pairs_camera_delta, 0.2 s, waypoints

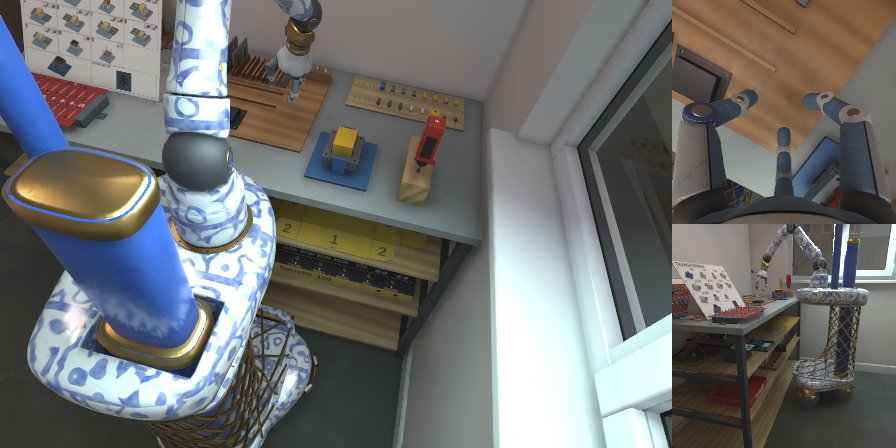R -134 -381 1128, -26 36 89, 92 37 12, 55, tips 0 -42 147, 28 17 147, -28 16 147. Base. Camera 1628, 10 -62 -78

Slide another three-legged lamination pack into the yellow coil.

position x=-36 y=-46 z=+30 rotation rx=+4.7 ry=+3.3 rz=-0.1 grip=-19 thumb thumb_x=+0 thumb_y=+13 thumb_z=+0 index index_x=-10 index_y=-6 index_z=+0 middle middle_x=+5 middle_y=-3 middle_z=+0 | base forward=+0 left=+0 turn_left=+0.0
